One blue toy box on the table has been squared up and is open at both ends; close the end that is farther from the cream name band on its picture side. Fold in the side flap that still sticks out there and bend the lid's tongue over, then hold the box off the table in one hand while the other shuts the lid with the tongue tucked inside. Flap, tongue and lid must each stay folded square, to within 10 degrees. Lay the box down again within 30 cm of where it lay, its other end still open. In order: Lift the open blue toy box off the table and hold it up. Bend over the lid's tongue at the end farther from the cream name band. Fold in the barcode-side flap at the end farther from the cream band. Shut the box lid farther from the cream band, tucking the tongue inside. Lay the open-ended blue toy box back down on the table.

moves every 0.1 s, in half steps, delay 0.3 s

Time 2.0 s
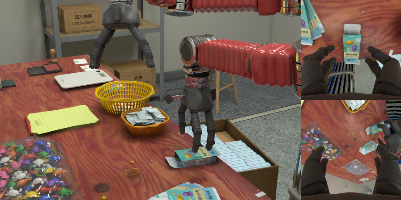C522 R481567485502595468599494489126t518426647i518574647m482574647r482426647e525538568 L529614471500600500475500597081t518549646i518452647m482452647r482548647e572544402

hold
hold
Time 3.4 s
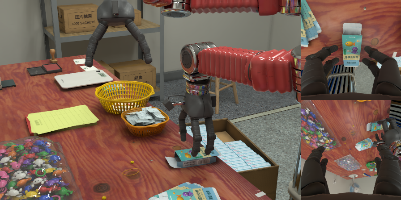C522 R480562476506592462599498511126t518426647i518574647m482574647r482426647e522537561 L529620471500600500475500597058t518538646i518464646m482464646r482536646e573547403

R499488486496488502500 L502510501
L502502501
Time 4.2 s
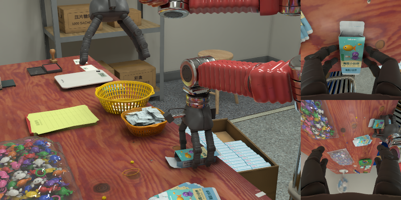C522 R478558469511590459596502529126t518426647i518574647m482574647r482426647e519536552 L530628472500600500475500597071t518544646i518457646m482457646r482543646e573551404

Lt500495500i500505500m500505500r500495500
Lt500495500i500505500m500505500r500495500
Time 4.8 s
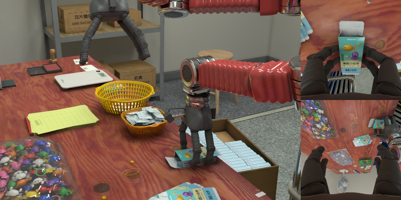C522 R478558469511590459596502529126t518426647i518574647m482574647r482426647e519536553 L530627472500600500475500597056t518536646i518464646m482464646r482536646e573551404

Lt500494499i500509499m500509499r500492499
hold
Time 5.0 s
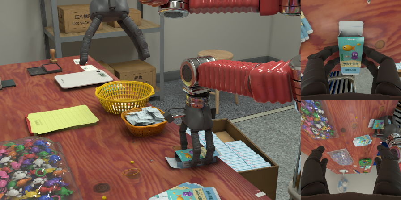C522 R478558469511590459596502529126t518426647i518574647m482574647r482426647e519536553 L530627472500600500475500597054t518534646i518465647m482465647r482535647e573551404

Lr500491498
hold
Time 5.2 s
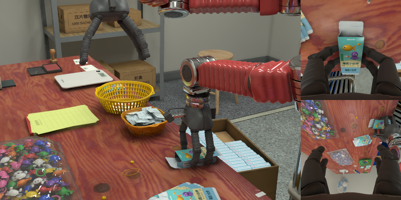C522 R478558469511590459596502529126t518426647i518574647m482574647r482426647e519536553 L530627472500600500475500597054t518534647i518465647m482465647r482535647e574551404

hold
L502492501
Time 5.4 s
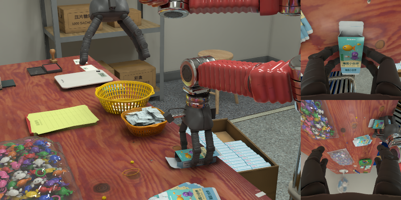C522 R478558469511590459596502529126t518426647i518574647m482574647r482426647e519536553 L530627472500600500475500597052t518534646i518466647m482466647r482534647e574551404

L502484501
L503468497499500502500
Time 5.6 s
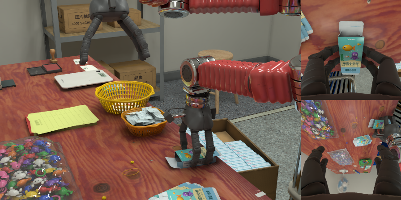C522 R478558469511590459596502529126t518426647i518574647m482574647r482426647e519536553 L530627472500600500475500597052t518534646i518466647m482466647r482534646e574551404

R503496500 L505452494499502504500
R509498492 L506432487499506510500
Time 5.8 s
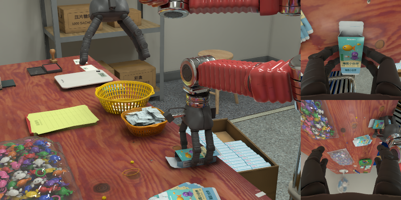C522 R478558469511590459596502529126t518426647i518574647m482574647r482426647e519536553 L530627472500600500475500597052t518534646i518466647m482466647r482534646e573551404

R518500479 L510420479498510514500
R531506460 L513412472499514520500
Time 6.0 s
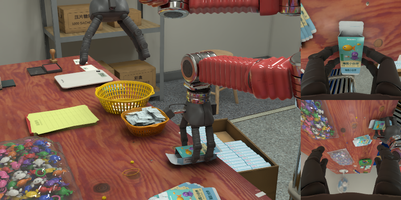C522 R478558469511590459596502529126t518426647i518574647m482574647r482426647e519536553 L530623471499600500475500597052t518534646i518466647m482466647r482534646e573550403

R542508447 L516410466499516523500
R550508438 L518422463499516526500
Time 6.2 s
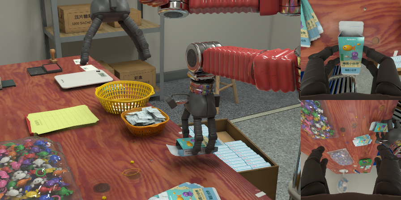C522 R479558468511590459596502529126t518426647i518574647m482574647r482426647e519536552 L530616470495600500478499598052t518534646i518466647m482466647r482534646e573546400

R552508432 L518434460498518527500
R554510430 L519448459498520527500
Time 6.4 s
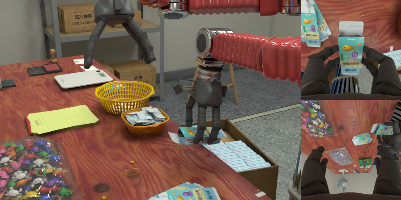C522 R483559463511590459596501529126t518426647i518574647m482574647r482426647e519537551 L531607466487599500483498599052t518534646i518466647m482466647r482534646e574540394

R551510433e496502465 L518458457498518527500
R550512440 L518462457498520530500
